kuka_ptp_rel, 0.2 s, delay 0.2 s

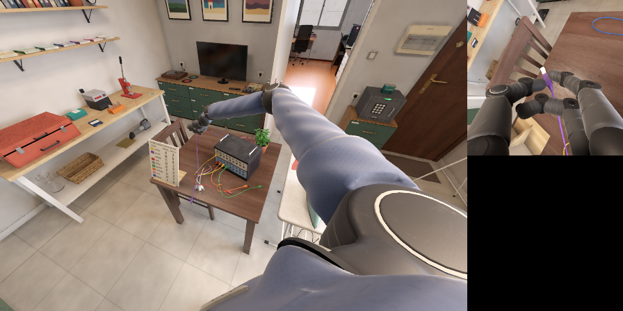R joints 84 34 -115 60 -21 -7 -115, 1163 -360 1001, 70 10 -71, -39 -78 -49, 0, tips 0 -10 166, 15 14 176, -15 -25 119. Torso joints 912. Base. Camera 129 -53 1732, 61 -39 -69, -54 -84 0

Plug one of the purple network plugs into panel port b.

PTP_REL {A1 0.31, A2 -1.62, A3 0.31, A4 -4.04, A5 -1.13, A6 2.34, A7 -0.08}
